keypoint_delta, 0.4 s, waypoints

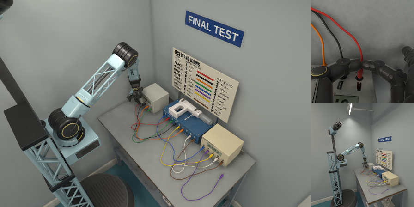R -196 1290 1346, 4 100 3, -66 0 75, 0, tips 0 -13 159, 30 95 176, 0 8 161, -30 95 176. Camera 1326, -3 69 72, 100 4 0

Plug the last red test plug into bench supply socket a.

R507499504506500507505500505t500506496i500500500m500490494r500500500
